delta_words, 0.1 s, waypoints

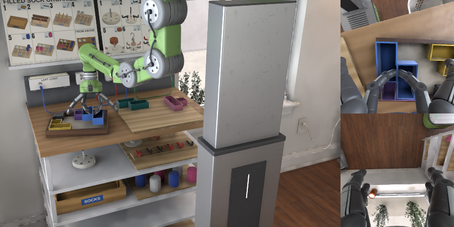R 541 544 2005, 0 100 0, -91 0 -40, 126, tips 18 -74 147, 18 74 147, -18 74 147, -18 -74 147. L -331 675 1549, 2 98 -18, -99 -1 -14, 126, tips 18 98 131, 18 -104 128, -18 -7 146, -18 7 146. Base. Camera 1591, 0 40 92, 100 -1 0

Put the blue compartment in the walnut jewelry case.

R right 0 tipaway 0 L down 9 tipaway 0t500500500i500500500m500518491r500482491 B501500500
